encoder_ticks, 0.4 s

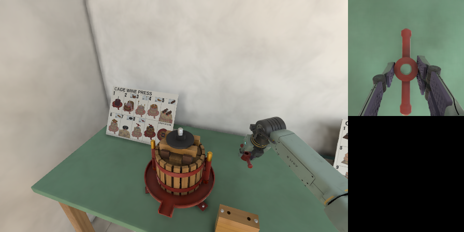R joints 58 86 -83 88 -102 72 18, 880 -125 79, 43 9 -90, 20 -98 0, 40. Torso joints 612. Base. Camera 243 27 616, 82 26 -51, 30 -95 0
2713,3031,1099,3048,888,2863,2254,40,612,0,0,2048

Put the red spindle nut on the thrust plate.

2718,3084,1168,3078,990,2923,2148,0,612,0,0,2048
